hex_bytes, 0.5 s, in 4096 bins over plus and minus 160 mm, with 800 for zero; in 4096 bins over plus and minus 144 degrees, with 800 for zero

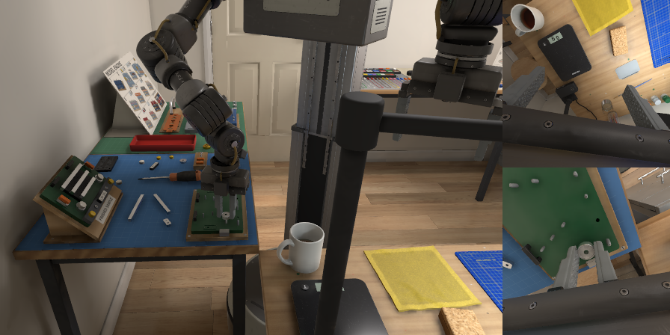R -56 536 764, 0 100 0, 98 0 -20, 22. L 298 227 525, 0 100 0, 81 0 -59, 110. Camera 590, 1 47 88, 100 -2 0

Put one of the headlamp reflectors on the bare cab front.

7F67FA834802808801FF3800800800800800800000
